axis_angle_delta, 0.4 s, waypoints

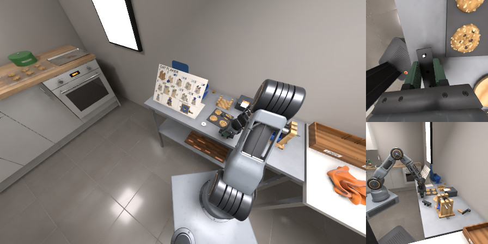R 431 -184 49, 21 27 -94, 78 -62 -1, 29. Base. Head -7 52. Camera 14 158 738, 61 -7 -79, -12 -99 0

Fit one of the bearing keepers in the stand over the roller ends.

position: 0.0 -0.1 2.1; rotation: 0.04 0.04 -1.00 0.3; gripper: 0.0
base: 0.0 0.0 0.0
